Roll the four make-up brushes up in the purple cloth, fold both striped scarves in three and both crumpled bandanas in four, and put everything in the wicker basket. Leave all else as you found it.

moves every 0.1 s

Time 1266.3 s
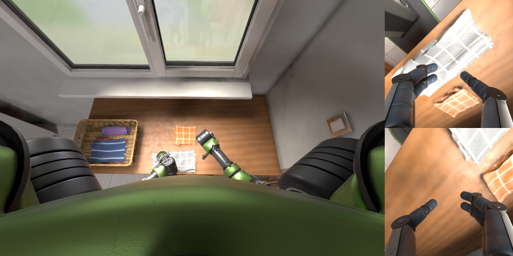C568 R531743307500599514424491564044t500469646i512530646m488530647e562656244 L459745293500600509430494571043t500531645i512471647m488470647e414647228 E500569

R500500501500503501500 L501500499500499500500
R499500502500507501500 L501500498500498500500
R496500503500512502500 L500500497500496500500
R495500505500516502500 L500500496500495500500
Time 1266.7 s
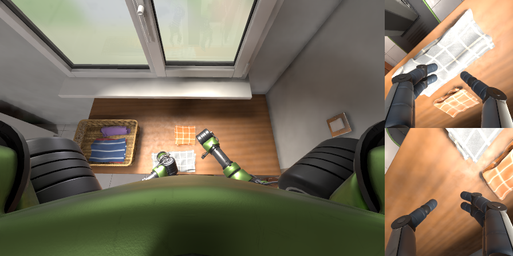C568 R530743308500599514428491569044t500469646i512530646m488530647e560656245 L459745292500600509428494569043t500531645i512471647m488470647e413647228 E500569

R493500506500519503500 L500500495500493499500
R492500506500521503500 L500500495500493499500
R491500506500522503500 L500500495501492499500
R489500506500523503500 L501500495501492500500
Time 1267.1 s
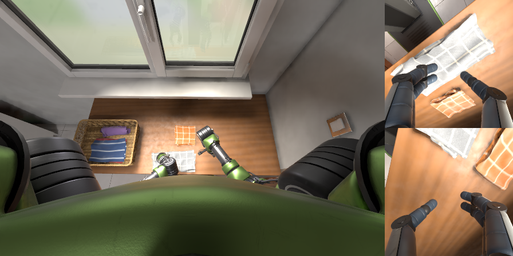C568 R528743310500599514444489582044t500469646i512530646m488530647e559656247 L459745291500600509423494564043t500531645i512471647m488470647e413648229 E500569

R488500506500523503500 L501500494500492500500
R487501505500522504500 L501501495500493499500
R487501504500522504500 L501501494500493499500
R486500504500522504500 L500501494500492499500
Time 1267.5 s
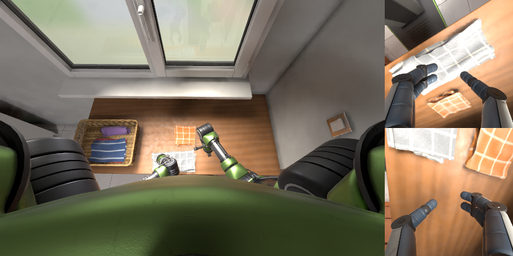C569 R523743312500599514468487594044t500469646i512530646m488530647e557656250 L459745289500599510418494557043t500531645i512471647m488470647e413648231 E500569

R485500503500523503500 L501501495500492500500
R484501503500523504500 L501501495500492500500
R484501502500522504500 L501501495500493499500
R484501502500522504500 L501501495500493499500
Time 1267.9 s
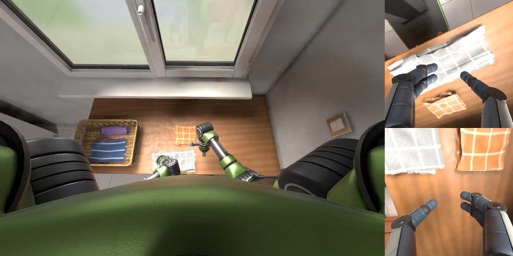C569 R517743313500599514498486599044t500469646i512530646m488530647e556656252 L459746288500599510412495548043t500531645i512471647m488470647e413648232 E500569

R483501501500522503500 L501501495500493499500
R482501500499523503500 L502501495500493500500
R481502500498523503500 L502501495500493500500
R479502499498523503500 L503501495500494499500
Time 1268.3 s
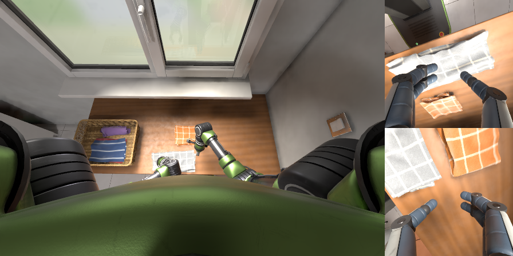C568 R511744314501599513525487596044t500469646i512530646m488530647e555656253 L459746286500599510409495540043t500531645i512471647m488470647e413649233 E500569

R477502499498522503500 L503501495500494499500
R476502499498522503500 L503502495500494499500
R474503500498522503500 L503502494500494500500
R473503500498522502500 L504503494500495500500
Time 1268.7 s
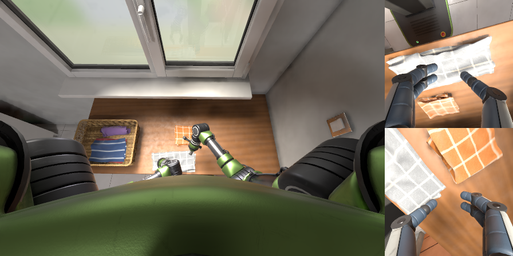C569 R503745314501599510550491586044t500469646i512530646m488530647e554656255 L460747284500599510406496534043t500531645i512471647m488470647e413649234 E500569

R472504500497522502500 L504503494500495500500
R472504499497523503500 L504503495500495499500
R471504499498523503500 L504503495500494499500
R470505499498523503500 L505504495500494499500
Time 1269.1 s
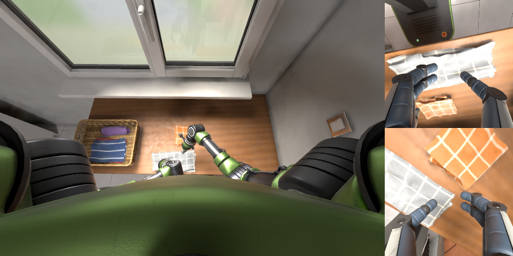C569 R493747314501600507572494570044t500469646i512530646m488530647e552656258 L462748283500599511404497528043t500531645i512471647m488470647e414649236 E500569

R470505499498522503500 L505504495500494500500
R470506499498522503500 L504504496500495500500
R470507497497522502500 L504505496500495499500
R471508493496521501500 L504507496499495499500
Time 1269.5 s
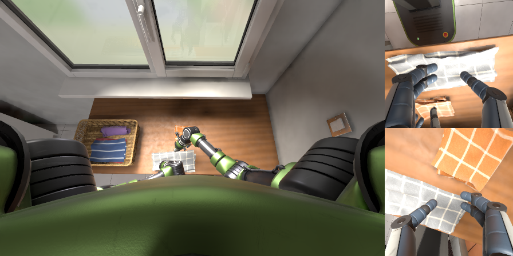C569 R483749314501600503587498549044t500469646i512530646m488530647e548656261 L463750282500599511402497522043t500531645i512471647m488470647e415650238 E500569

R470510487496520501500 L504509496499495499500
R470513481496519501500 L504511496499495500500
R470515476496519501500 L504512497499495500500
R472514474496518501500 L503513497499496500500
